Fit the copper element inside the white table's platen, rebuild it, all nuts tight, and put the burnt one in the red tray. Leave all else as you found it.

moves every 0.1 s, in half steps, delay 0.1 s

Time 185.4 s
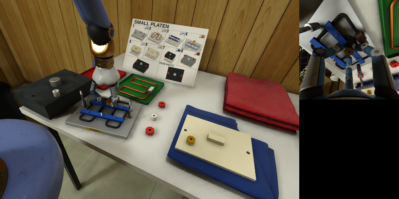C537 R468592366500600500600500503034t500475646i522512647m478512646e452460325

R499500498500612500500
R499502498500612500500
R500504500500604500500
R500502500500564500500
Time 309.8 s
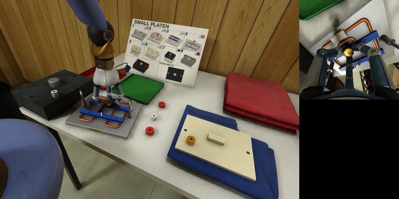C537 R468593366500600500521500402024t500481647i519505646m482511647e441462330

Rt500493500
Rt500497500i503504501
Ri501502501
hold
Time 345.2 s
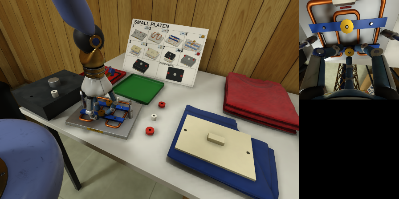C537 R464593351500600500573500432034t500475646i522513647m478513646e442456323

R500500500500436500500
hold
R500500500500498500500
hold
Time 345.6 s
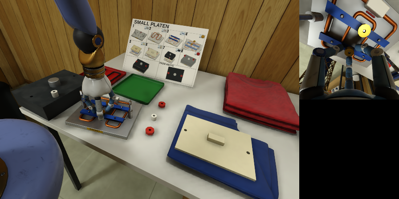C537 R464593351500600500597500474034t500475646i522513647m478513646e446456322

hold
Rt500502500i497498500m502499500
Rt500504500i495497500m504498500
Rt500504500
Rt500504500i495497500m504498500
Rt500504500i495497500m504498500
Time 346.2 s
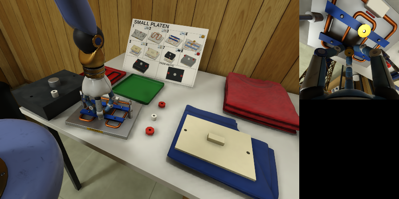C537 R464593351500600500597500474027t500478646i518510647m481511646e446456322

Rt500504500i495497500m504498500
Rt500504500i500500499m499500500
Rt500503499i494496497m505497498
Rt500509495i485492492m513492493
Rt500515492i478487487m521488488
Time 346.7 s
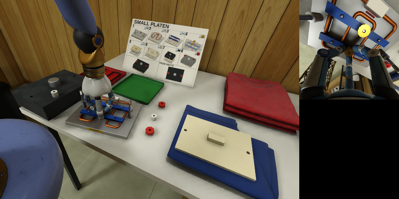C537 R464593351500600500596500474021t500482647i516509647m483510647e446456322

Rt500515492i478487486m521488487
Rm520490488
R500498500500502500500t500510495i484491491m514494492
R500498500500514500500m514494493e503498496
R500498500500528500500
R500498500500536500500
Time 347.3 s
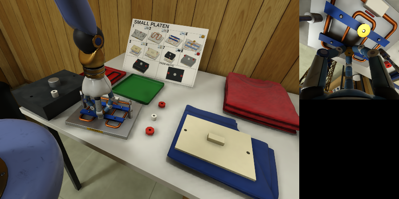C537 R464593351500600500595500470019t500483646i515509647m484509646e446456322

R500498500500536500500
R500498500500536500500t500512495i481492490m515490492
R500498500500536500500t500513493i478492488m516488490
R500498500500536500500t500515493i476492487m517486489
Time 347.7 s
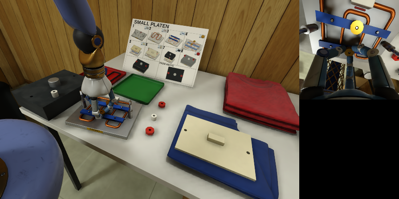C537 R464593351500600500582500443019t500483646i516506647m486512646e444456323

R500498500500536500500
R499498498500536500500t500514493i476495487m516484488
R499498498500536500500m516482488
R499498498500536500500i475497487m515481488
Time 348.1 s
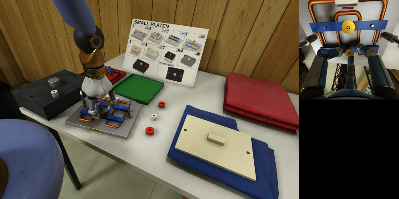C537 R464593351500600500567500425018t500484645i516504646m487513646e442457324

R499498498500538500500
R499498498500538500500i474499487m514480488
R499498498500534500500
R499498498500520500500i474500487m514479488
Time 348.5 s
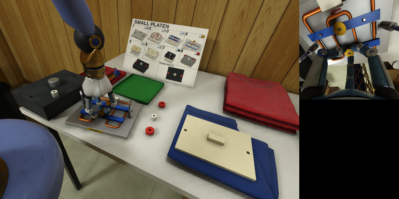C537 R464593351500600500544500410018t500484645i516504646m487513646e440457324

R499498498500508500500m513478488
Ri473501487m513477488
hold
Rt501514493i473503487m513477488
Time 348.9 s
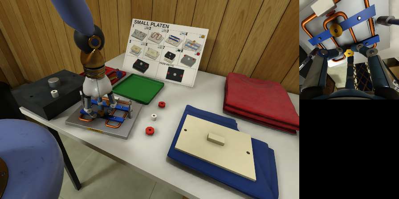C537 R464593351500600500535500406018t500484645i515504646m486513646e439457325

hold
R497498499500502500500
R496498497500514500500t501513493m513477487
R496498497501526502500
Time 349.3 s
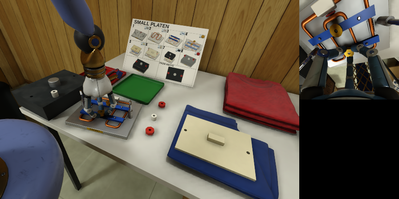C537 R465593352500600500535500406018t500484645i515505646m485511646e439457325

R496498497501532502500
R497498499498532501500
R497498499498520501500
R497498499500508500500
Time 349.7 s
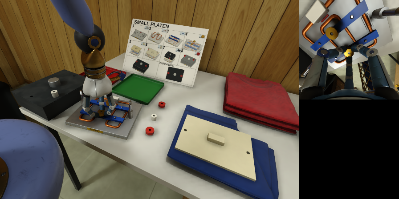C537 R465593352500600500514500401018t500484645i515505646m484510646e437458326

hold
hold
R496498497500512500500
R496498497500522500500t501513493m515477486
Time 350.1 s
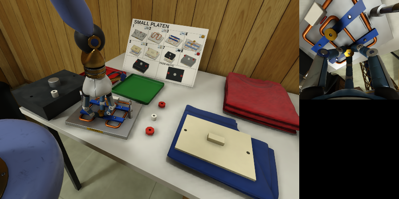C537 R465593351500600500512500401018t500484645i515505646m484510646e437458325

R496498497500526500500
R497498499500524500500
R497498499500516500500
hold
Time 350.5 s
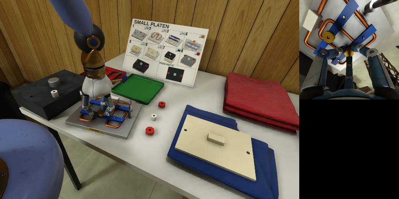C537 R465593351500600500496500400018t500484645i515505646m484510646e435458326

hold
Rt501510495i480499491m514485490
Rt500503499i493500498m504494498
Rt500499500i500501500m499500500
Rt500499500i500502500m498500500
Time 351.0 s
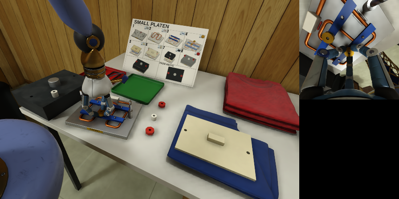C537 R465593351500600500494500400019t500483646i517503646m484511646e435458326

Rt500498500i500502500m497500500
Rt500498500i501503500
Rt500494500i505506500m495502500
Rt500494500i506508499
